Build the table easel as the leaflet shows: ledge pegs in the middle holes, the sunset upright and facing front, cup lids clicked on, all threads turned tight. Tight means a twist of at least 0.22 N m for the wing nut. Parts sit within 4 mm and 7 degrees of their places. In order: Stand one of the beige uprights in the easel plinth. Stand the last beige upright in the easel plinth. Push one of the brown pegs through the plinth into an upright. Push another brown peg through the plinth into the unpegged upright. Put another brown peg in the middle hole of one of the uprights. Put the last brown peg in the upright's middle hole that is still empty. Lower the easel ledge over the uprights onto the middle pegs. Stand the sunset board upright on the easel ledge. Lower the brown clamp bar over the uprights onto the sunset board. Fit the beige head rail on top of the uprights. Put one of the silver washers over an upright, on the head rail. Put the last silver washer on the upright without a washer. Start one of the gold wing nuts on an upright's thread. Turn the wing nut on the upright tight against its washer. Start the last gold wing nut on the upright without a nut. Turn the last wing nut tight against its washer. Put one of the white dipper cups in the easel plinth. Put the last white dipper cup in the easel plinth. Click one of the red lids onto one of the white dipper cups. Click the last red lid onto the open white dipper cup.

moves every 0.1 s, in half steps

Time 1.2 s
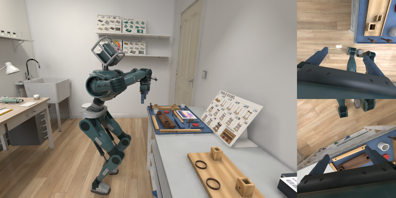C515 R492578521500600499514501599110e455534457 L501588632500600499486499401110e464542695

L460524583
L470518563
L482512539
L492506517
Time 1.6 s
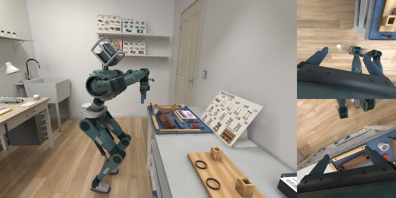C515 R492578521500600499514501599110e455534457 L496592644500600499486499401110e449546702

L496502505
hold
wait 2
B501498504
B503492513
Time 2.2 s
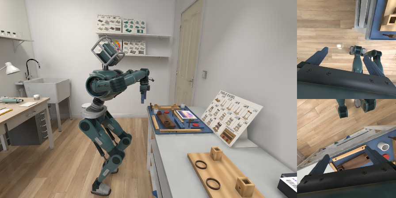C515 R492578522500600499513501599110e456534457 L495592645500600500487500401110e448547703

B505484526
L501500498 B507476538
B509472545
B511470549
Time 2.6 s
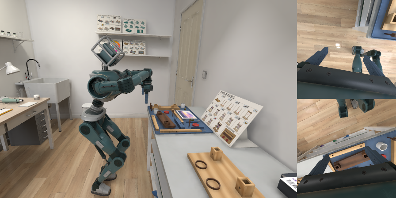C515 R499578522500600499503501600110e469534454 L489592644500600500497500400110e436547697

B511470549
B509472545
B507478536
B505485525
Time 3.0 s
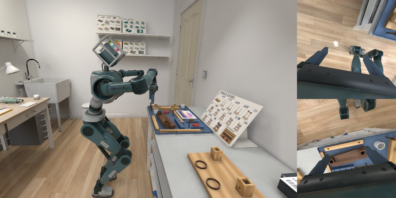C515 R508578523500600499490501599110e487534452 L482592643500600500510500401110e422547688

B503493513
B501496508
B500492514
B500483527
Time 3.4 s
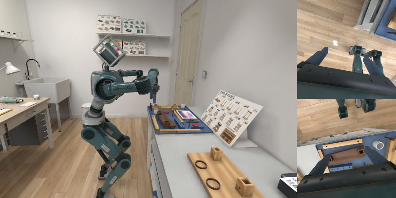C515 R510578524500600499486501599110e493534452 L479592643500600499514499401110e417547686

B501476538
B501471546
B502469551
B502469551
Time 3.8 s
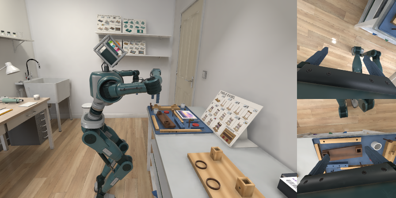C515 R514578525500600499475501597110e507534452 L470592640500600500525500403110e402547674

B502472546
B501476539
B501483528
B500491515
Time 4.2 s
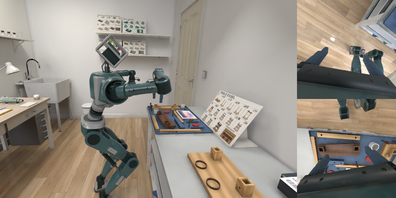C515 R520578528500600499461501592110e521534454 L460592636500600500539500408110e389547662

B500496508
B498493513
B496485525
B494477538
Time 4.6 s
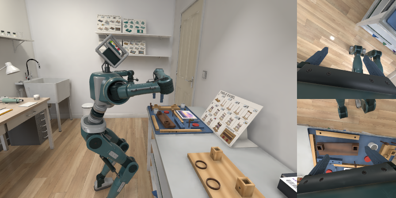C515 R520578530501600499457501590110e525534456 L456592635500600500543499410110e384547657

B494471547
B493468551
B493469551
B494472546
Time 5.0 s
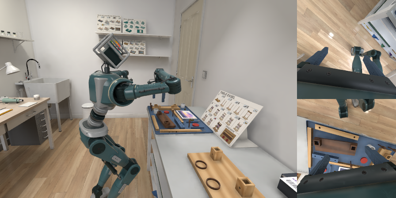C515 R522578532501600499444501583110e537534460 L442592626500600500556500417110e368547638

B495478537
B497485526
B498493512
hold
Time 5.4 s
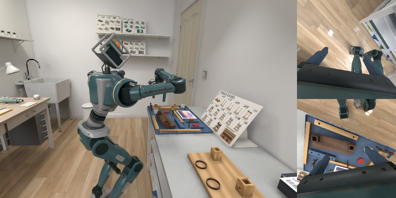C515 R522578533501600499438501578110e544534463 L436592621500600500562500422110e360547626

hold
hold
hold
hold
R503502500499500502460
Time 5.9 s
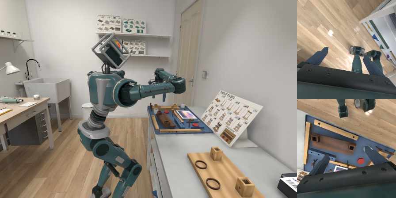C515 R522578533501600499438501578110e543534462 L436592621500600500562500422110e361547626

R505504497499502502460
R512512484495506506460
R522522466491510511460
R528530445490516515460
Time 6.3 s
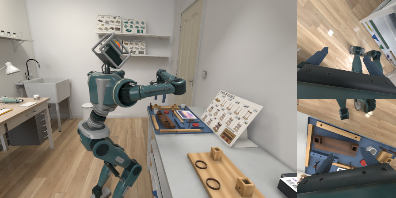C515 R525581530496600496441501581079e543536459 L436592621500600500562500422110e361547626

R532536431488522519463
R534538422488524521500
R535538420488524521500
R534538422490526520500
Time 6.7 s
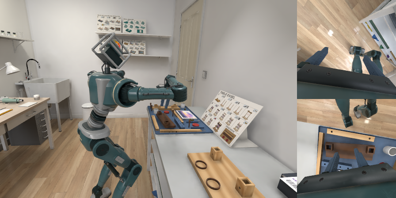C515 R532589514479597490456500590043e541543445 L436592621500600500562500422110e361547626

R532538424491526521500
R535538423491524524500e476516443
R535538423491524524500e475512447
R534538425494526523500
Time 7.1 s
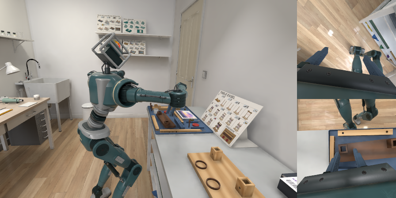C515 R539596499463592489471500596042e536547432 L436592621500600500562500422110e361547626

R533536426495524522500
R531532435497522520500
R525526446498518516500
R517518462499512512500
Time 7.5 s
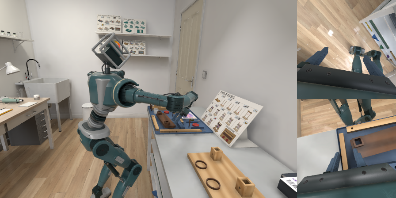C515 R546604482446584495490499600042e532550424 L436592621500600500562500422110e361547626

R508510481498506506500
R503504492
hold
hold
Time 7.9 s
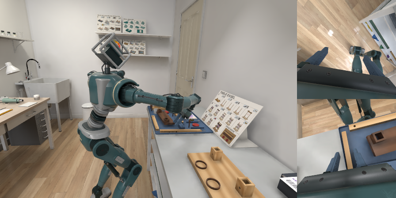C515 R547605480443582496493500600042e531550424 L436592621500600500562500422110e361547626

hold
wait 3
R500506500
R500512500
R498524499500502500500
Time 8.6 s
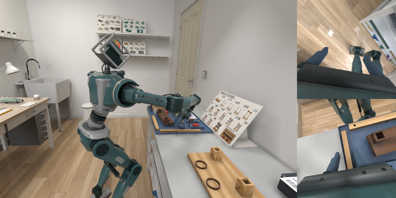C515 R547607480443582496493500600042e532551424 L436592621500600500562500422110e361547626

R498536499
R498540499
R500538500
R498532499
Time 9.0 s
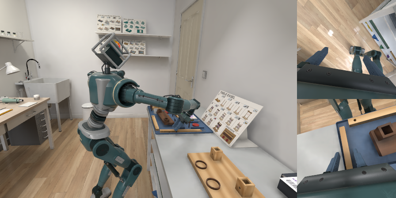C515 R547614480443582496494500600042e532552424 L436592621500600500562500422110e361547626

R500522500
R500512500
R502506501
hold
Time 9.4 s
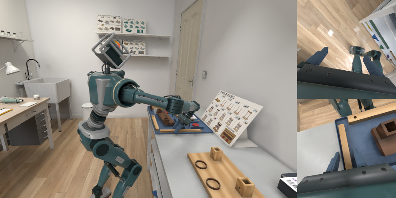C515 R547618480443582496494500600042e532553425 L436592621500600500562500422110e361547626

hold
R500500500500502500460
R500500500500502500460
R498500499500500500460
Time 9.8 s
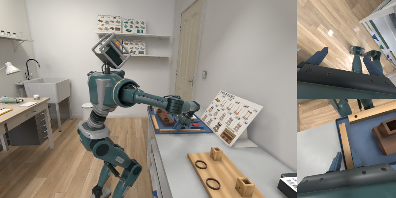C515 R547618479443582497495500600027e532553425 L436592621500600500562500422110e361547626

hold
hold
hold
R500500500
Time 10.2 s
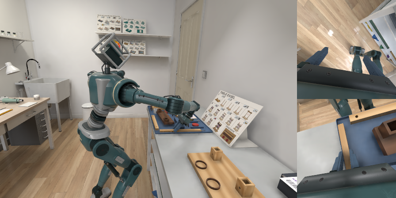C515 R546618480443582497494500600019e532553425 L436592621500600500562500422110e361547626

hold
hold
hold
R500496500
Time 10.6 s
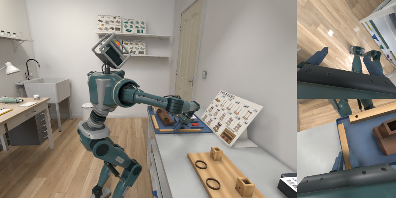C515 R546618480443582496494500600019e532553425 L436592621500600500562500422110e361547626

R500490500
R500476500
R500462497501502498500
R503456487501506496500
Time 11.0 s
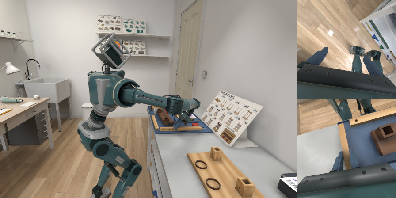C515 R546612479444583498495500600019e531552424 L436592621500600500562500422110e361547626

R507458475499510492500
R514464460500516484500
R521470445499522479500
R524474435497524475500
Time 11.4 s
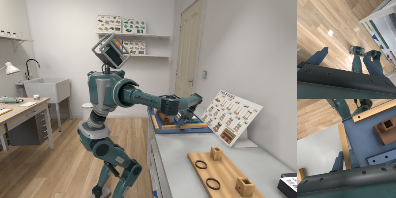C515 R549605471453588503507500600019e524550415 L436592621500600500562500422110e361547626

R525476433495526473500
R526476431495526473500
R527474430495526473500
R529476428493526474500
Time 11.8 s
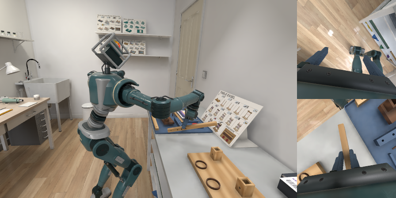C515 R556599454476597508529499596019e512550404 L436592621500600500562500422110e361547626

R530476430490526474500e455510472 Le499500502
R530476430489526476500
R529476428489526476500
R528474425487528474500
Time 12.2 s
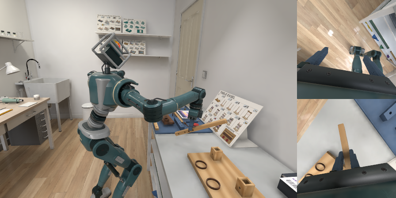C515 R561594440493600504545500589019e503551399 L436592621500600500562500422110e361547626

R528474425486528476500
R528474425485526478500
R528474425483526479500e482506494
R528474425483526479500e487506494
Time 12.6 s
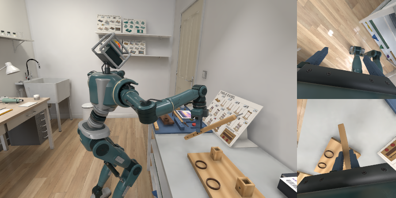C515 R568588422511599491564500577019e497552396 L436592621500600500562500422110e361547626

R528474425481526480500e488502496
R527474424479526481500
R525472423479526481500
R524474425479528481500
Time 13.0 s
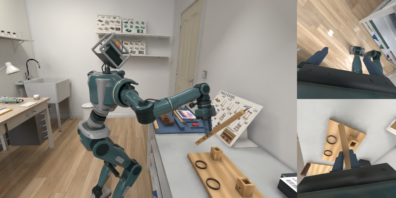C515 R574583408521595475576500565019e495551395 L436592621500600500562500422110e361546626

R524472425478526483500
R524472425477526484500e509498505
R524470425476526486500
R522472423474526487500
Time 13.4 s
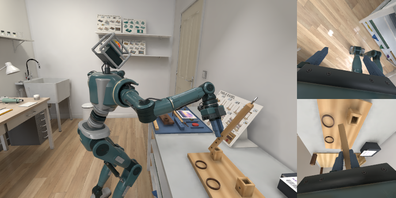C515 R579576389524585453589500546019e496550395 L436592621500600500562500422110e361547626

R522472423476526489500
R522470423476526489500
R521472425475526490500
R523484426473528492500
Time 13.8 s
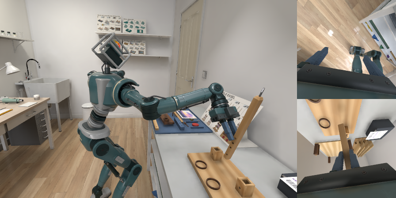C515 R584570372519573434596499527019e500548397 L436592621500600500562500422110e361547626

R524496427472526493500e538502517
R525514433474524495500
R523524442477520497500
R515522461486514499500
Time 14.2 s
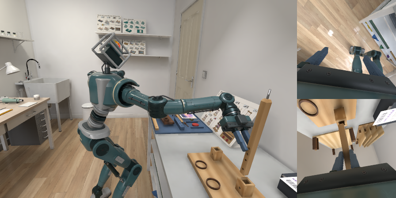C515 R589573358508559420599500510019e509548402 L436592621500600500562500422110e361547626

R510514480493506499500
R505506494496502499500
hold
hold
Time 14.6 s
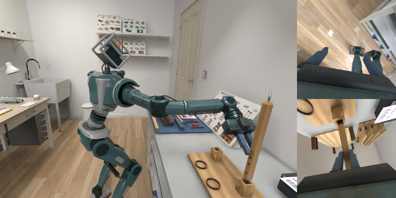C515 R590574357507557418600499508019e511548403 L436592621500600500562500422110e361547626

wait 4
R498504499
R497508500
R499514502499502502500
R499520502
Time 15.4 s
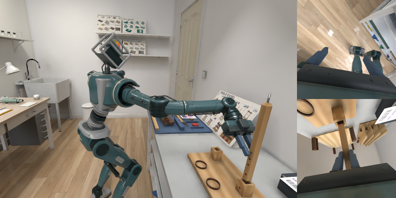C515 R589576357507557418600500508019e511548403 L436592621500600500562500422110e361547626

R499526502
R499528502
R500534500
R500542500
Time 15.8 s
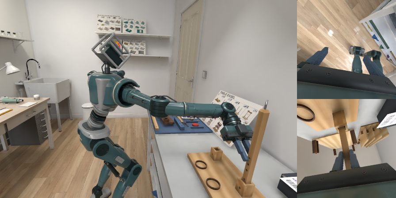C515 R589582357506556418600500507019e511548403 L436592621500600500562500422110e361547626

R500542500
R500538500500500500500
R500532500
R500524500
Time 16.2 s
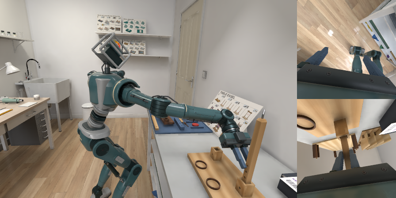C515 R589590357506556417600500507019e512548404 L436592621500600500562500422110e361547626

R500516500
R500510500
hold
hold
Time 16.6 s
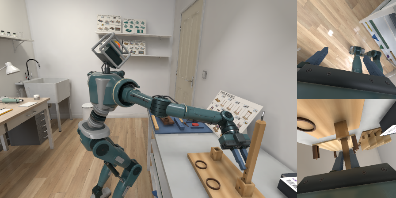C515 R589591357506555417600500507019e512548404 L435592621500600500562499422110e361546626

R500506500502500501521
R500502500
R500494503500500500500
R498488509
